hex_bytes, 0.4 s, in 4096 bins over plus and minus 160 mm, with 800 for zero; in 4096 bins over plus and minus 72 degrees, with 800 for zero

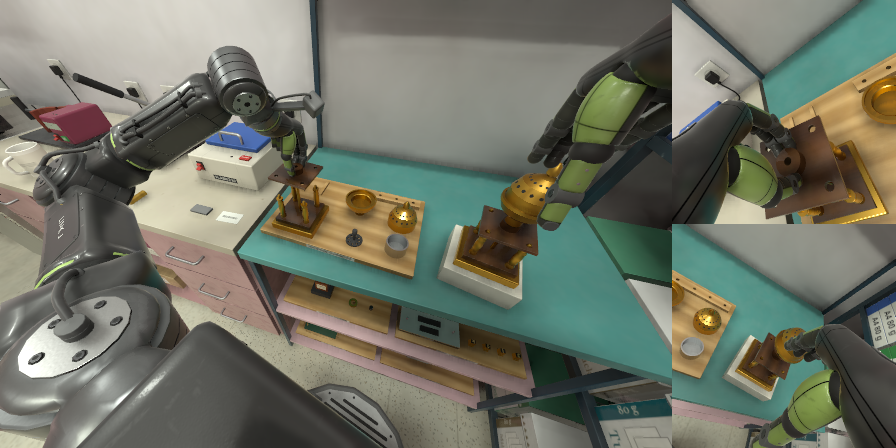R 211 131 186, 0 100 0, 50 0 87, 96, tips 15 -12 123, 21 106 124, 4 106 125, -13 107 122, -28 104 102. L -94 282 457, 1 100 2, -23 2 -97, 23, tips 15 -27 124, 25 -66 126, 7 -65 125, -10 -43 56, -22 -42 51. Camera 1327, 0 72 69, 100 0 0

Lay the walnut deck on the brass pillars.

80080A8038008008000008008008008008008008008008008008008008008008007F984886B7FA7FE7F8E95800800800800800800800800800800800800800800800
